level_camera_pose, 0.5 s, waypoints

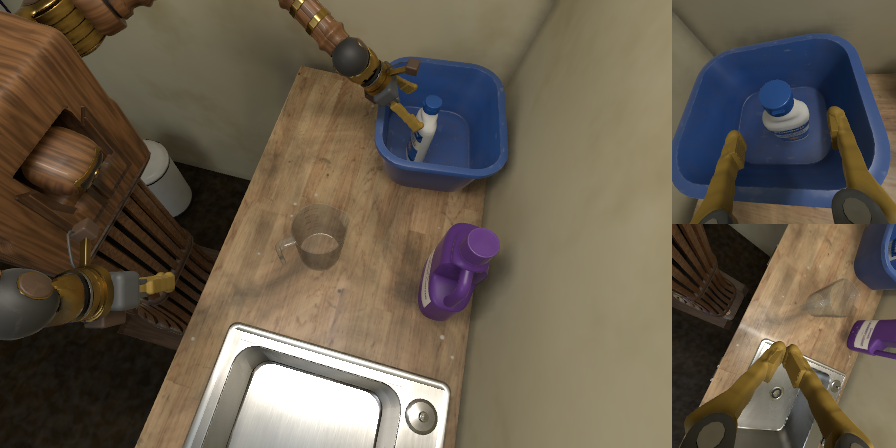R -259 577 163, 30 88 36, 95 -30 -6, 0. L 195 669 613, 74 67 3, 4 0 -100, 100. Camera 872, 2 91 42, 100 -2 0
R435644291530588536595470494000 L549667403574567503504500400100

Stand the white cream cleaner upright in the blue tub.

L539647403574567503503500400100
